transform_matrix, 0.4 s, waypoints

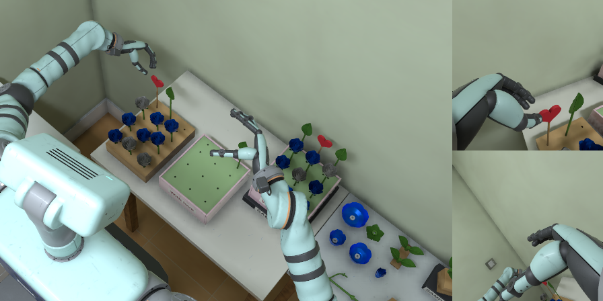R 370 -65 591, -24 96 -11, 96 26 12, 81, tips 13 -10 103, 18 89 104, 3 90 105. L 580 355 222, 0 -62 -79, -100 1 0, 19, tips 13 -24 105, 18 -55 105, 3 -55 105. Base. Camera -125 -348 1537, 43 23 -87, 63 -77 10
right matrix: -0.139 0.960 -0.245 0.370 0.073 0.256 0.964 -0.065 0.988 0.116 -0.106 0.591; gripper: 0.081; thumb: 0.013 -0.010 0.103; index: 0.018 0.089 0.104; middle: 0.003 0.090 0.105
left matrix: -0.006 -1.000 -0.004 0.580 -0.787 0.007 -0.617 0.355 0.617 -0.001 -0.787 0.222; gripper: 0.019; thumb: 0.013 -0.024 0.105; index: 0.018 -0.055 0.105; middle: 0.003 -0.055 0.105
base: 0.000 0.000 0.000

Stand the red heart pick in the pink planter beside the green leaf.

right matrix: -0.140 0.959 -0.245 0.371 0.073 0.257 0.964 -0.066 0.988 0.117 -0.106 0.591
left matrix: 0.002 -1.000 0.000 0.579 -0.787 -0.001 -0.617 0.326 0.617 0.001 -0.787 0.186; gripper: 0.008; thumb: 0.013 -0.030 0.105; index: 0.018 -0.048 0.106; middle: 0.003 -0.049 0.105
